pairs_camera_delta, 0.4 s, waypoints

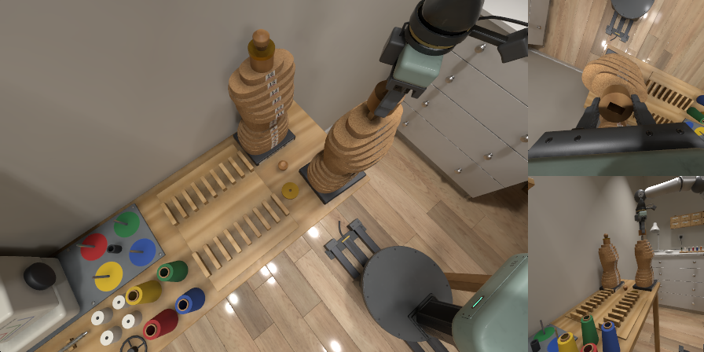R 218 -140 430, 2 33 94, -39 87 -30, 51. Base. Camera 756, -2 -34 -94

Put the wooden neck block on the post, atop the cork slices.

position x=+1 y=+12 z=+32 rotation rx=-0.4 ry=+0.3 rz=+0.8 grip=+15 | base forward=+0 left=+0 turn_left=+0.0
